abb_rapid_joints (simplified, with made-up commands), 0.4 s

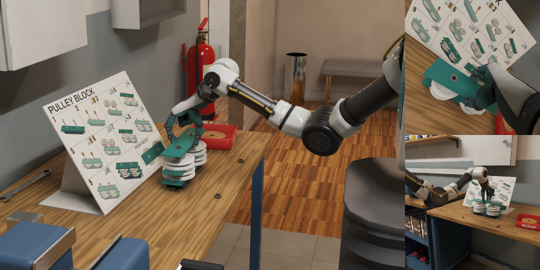R joints 36 25 80 23 -78 -3, 600 -412 962, 1 -1 -100, 100 -3 1, 50, tips 15 14 124, 23 79 126, 6 79 125, -11 43 56, -22 41 51. Torso joints 388. Base. Camera 161 1001 1485, 25 -91 -33, -96 -26 0
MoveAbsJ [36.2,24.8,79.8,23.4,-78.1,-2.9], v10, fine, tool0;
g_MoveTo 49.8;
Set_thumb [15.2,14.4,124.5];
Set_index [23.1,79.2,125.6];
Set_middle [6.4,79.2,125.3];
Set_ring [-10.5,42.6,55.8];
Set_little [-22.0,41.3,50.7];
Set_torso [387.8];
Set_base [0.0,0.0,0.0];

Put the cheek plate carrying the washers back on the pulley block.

MoveAbsJ [35.7,24.7,79.7,23.4,-77.4,-3.0], v20, fine, tool0;
g_MoveTo 34.9;
Set_thumb [18.3,49.4,115.2];
Set_index [21.7,61.0,122.6];
Set_middle [5.4,61.1,120.3];
Set_ring [-10.8,42.9,55.6];
Set_little [-21.2,40.5,51.4];
Set_base [-0.1,0.1,0.0];
